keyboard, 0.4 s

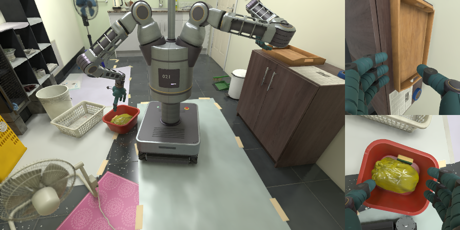R -562 997 1570, -25 96 14, 11 -12 99, 142, tips 0 -91 232, 37 79 235, 0 79 235, -37 77 235. L 826 351 1522, 70 71 9, 70 -71 10, 79, tips 0 55 232, 37 -52 235, 0 -52 234, -37 -52 234. Camera 1287, 1 59 81, 100 -1 0

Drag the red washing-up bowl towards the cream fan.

R> d31 f1 s11 k3 q15 j2 x32 thumb 0 12 0 index 0 -14 0 middle 0 -14 0 ring 0 -14 0 L> w1
